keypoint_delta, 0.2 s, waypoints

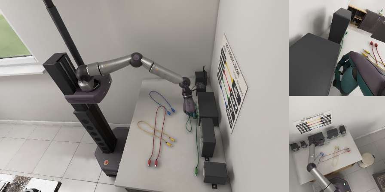R 194 875 680, 31 95 -8, -25 0 -97, 1, tips 15 35 106, 18 59 110, 6 45 63, -10 43 56, -22 41 51. Base. Camera 911, -12 68 73, 98 18 0

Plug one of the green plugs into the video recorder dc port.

R501499501502501511496501490t501491501i499510498m500499505r500498504l500499504 B500500500
